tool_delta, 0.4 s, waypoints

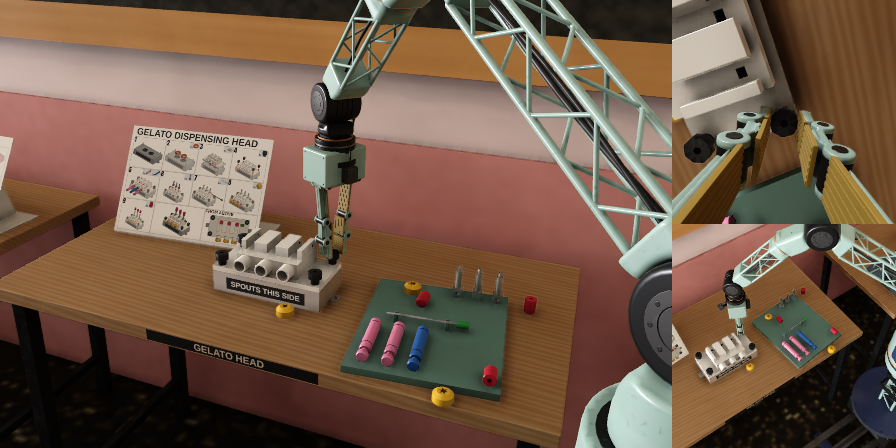R 8 653 1380, 0 100 0, 75 0 66, 28. Base. Camera 765, 1 40 92, 100 -2 0

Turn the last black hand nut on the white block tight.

R501501500499501496515 B500500500
